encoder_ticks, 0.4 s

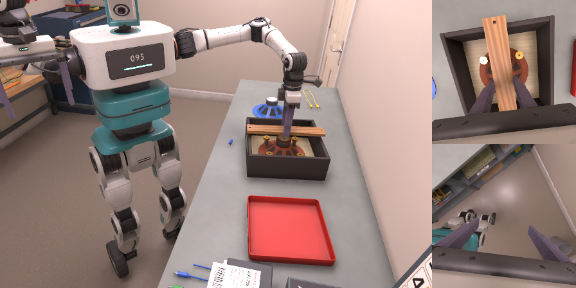R joints -2 119 36 116 -47 103 -138, 297 -325 360, 0 0 -100, 0 -100 0, 128. L joints 115 66 -121 91 -80 82 -107, 470 428 131, 1 0 -100, 79 -62 0, 47. Torso joints 401. Base. Camera 1123 -366 717, -68 49 -55, 57 82 2
2030,3407,2461,3368,1508,3222,472,128,3357,2798,675,3079,1133,2982,834,47,401,0,0,2048

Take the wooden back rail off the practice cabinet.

2030,3406,2461,3368,1507,3222,472,128,3356,2752,694,3096,1149,2990,936,37,401,0,0,2048
